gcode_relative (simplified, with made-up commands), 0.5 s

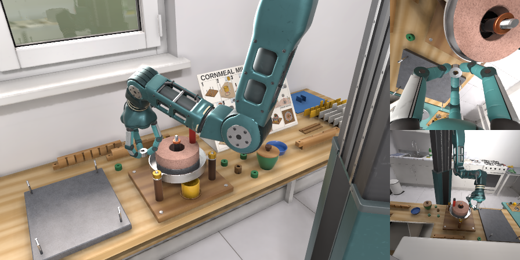R 431 -154 141, 1 0 -100, -65 76 -1, 21, tips 0 -18 152, 17 10 152, -17 10 152. Base. Camera 140 552 633, 16 -85 -50, -98 -18 -2

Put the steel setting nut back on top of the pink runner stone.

G91 G1 X-76.4 Y-48.3 Z54.6 A0.2 B0.2 C1.2 S6.6
